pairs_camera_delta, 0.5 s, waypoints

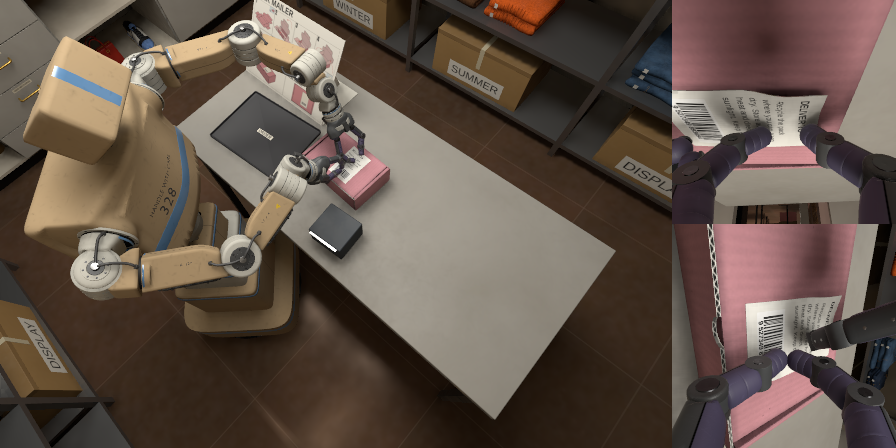R 10 -167 1194, 55 -14 82, 48 -76 -45, 0, tips 0 -6 146, 0 10 147. L 63 -215 1223, 44 67 60, 71 -67 22, 20, tips 0 20 146, 0 -17 146. Base. Camera 1125, -9 -40 -91

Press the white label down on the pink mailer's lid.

R: position x=+2 y=+11 z=+22 rotation rx=+0.1 ry=+0.0 rz=+0.0 thumb thumb_x=+0 thumb_y=+14 thumb_z=-7 index index_x=+0 index_y=-22 index_z=-10 | L: position x=-3 y=+3 z=+10 rotation rx=+0.3 ry=-0.9 rz=+0.4 grip=-5 thumb thumb_x=+0 thumb_y=-3 thumb_z=-1 index index_x=+0 index_y=+2 index_z=+0 | base forward=+0 left=+0 turn_left=+0.0
